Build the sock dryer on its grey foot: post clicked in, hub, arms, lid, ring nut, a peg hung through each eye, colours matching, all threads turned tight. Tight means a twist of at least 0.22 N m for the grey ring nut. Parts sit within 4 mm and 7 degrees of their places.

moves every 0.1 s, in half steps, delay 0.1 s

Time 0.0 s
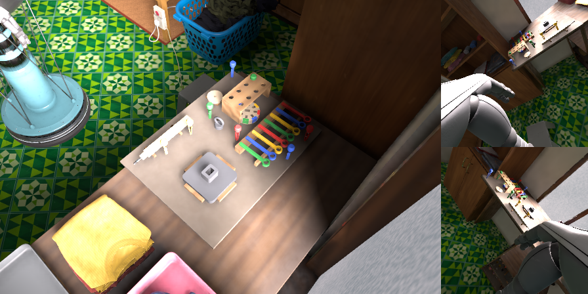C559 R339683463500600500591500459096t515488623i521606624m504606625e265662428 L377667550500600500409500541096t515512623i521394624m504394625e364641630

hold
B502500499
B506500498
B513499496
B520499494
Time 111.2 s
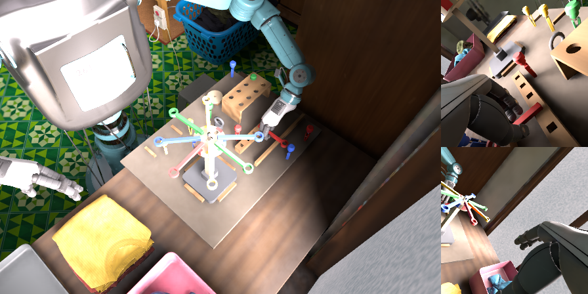C559 R417660322534594496593466489096t515488623i521606624m504606625e312644340 L543736413501600501567499574017t515469625i521437626m504438625e521659478

Lt500494500i500507500m500506500
Lt500495500i500507500m500506500
Lt500496499i500504499m500501499
Lt501490496i500506497m500502498
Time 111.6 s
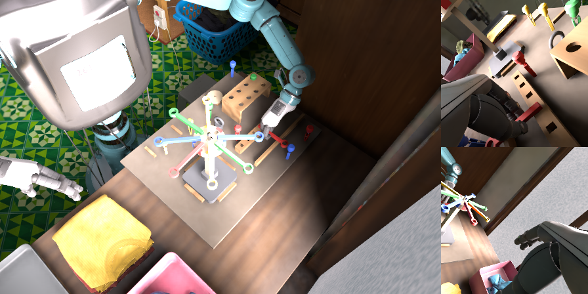C559 R417660322534594496593466489096t515488623i521606624m504606625e312644340 L543736413501600501567498574007t515465625i521444627m504443626e521659477

Lt502484493i500509495m500503497
Lt502483493i499510495m500505497
Lt502485495i499511496
hold
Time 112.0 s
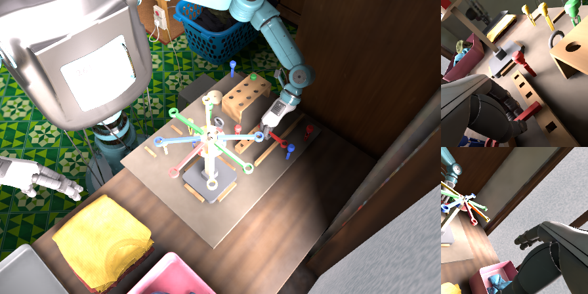C559 R417660322534594496593466489096t515488623i521606624m504606625e312644340 L543736413501600501567498574005t515463624i521443625m504443625e521659477

L502492499m500505498
L502480499
L497460499500496500500
L492440496500490500500e507460532
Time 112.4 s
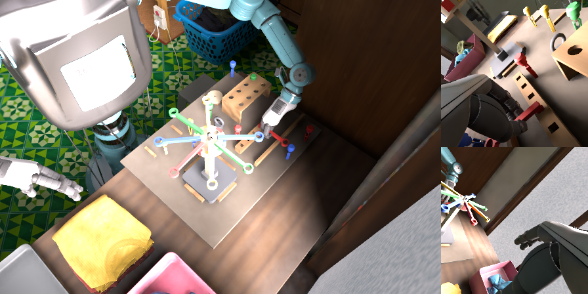C559 R417660322534594496593466489096t515488623i521606624m504606625e312644340 L543734413501600501567498574005t515463624i521444626m504443625e521658478

L481420489500474500500e508446548
L465404480498454501500e504438564
L456400474498440501500e498432566
L455408475499436503500e493434555
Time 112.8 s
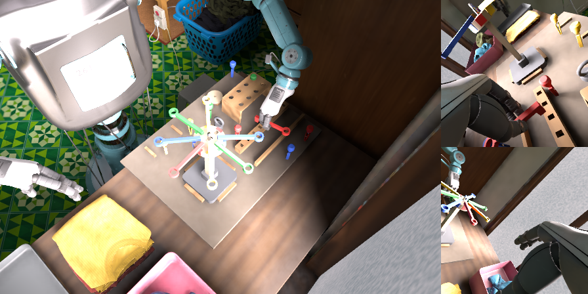C559 R417660322534594496593466489096t515488623i521606624m504606625e312644340 L539716410501600501547498588005t515463624i521444626m504443625e522648488

L455418475499434503500e492440539
L456426474499436503500e492444524
L456432474499438503500
L457434476498438501500e494462499
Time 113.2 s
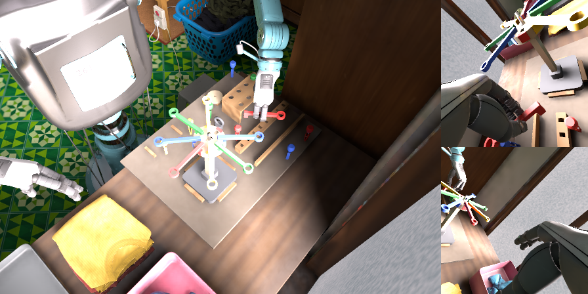C559 R417660322534594496593466489096t515488623i521606624m504606625e312644340 L529699404500600501502499600005t515463624i521444626m504443625e521635496

L453434469498434501500e500480486
L447434461498430501500e504484459
L443434451498430501500e502468427
L438440443497434499500
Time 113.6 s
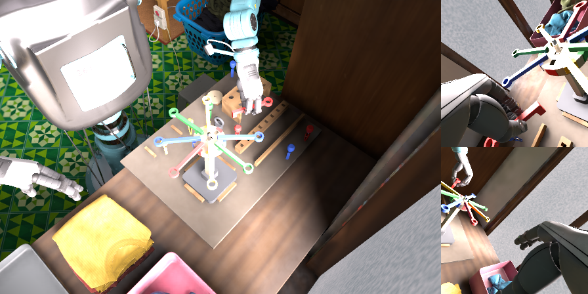C559 R417660322534594496593466489096t515488623i521606624m504606625e312644340 L519685397500600500456500590005t515463624i521444626m504443625e520629493

L438448440497442499500
L447468449498458501500
L463490462500474500500
L481510482500488500500
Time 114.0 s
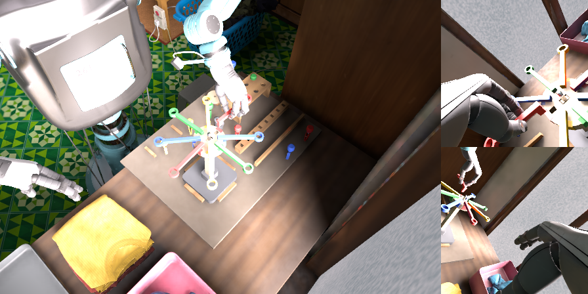C559 R417660322534594496593466489096t515488623i521606624m504606625e312644340 L507676386500600499426501568005t515463624i521444626m504443625e518620472

L494520494
L500516500
hold
hold
